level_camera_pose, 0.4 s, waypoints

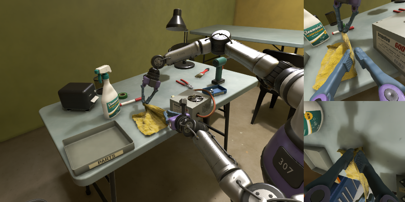R -69 485 887, -37 88 -29, 91 40 7, 2. L 37 485 750, -42 21 89, 90 -1 43, 2. Camera 548, -3 48 88, 100 7 0
R483621472463588471591540507002 L509621438458521589590499543002

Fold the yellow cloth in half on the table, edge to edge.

R483621472463589471591540507000 L509621437458521589590499543000
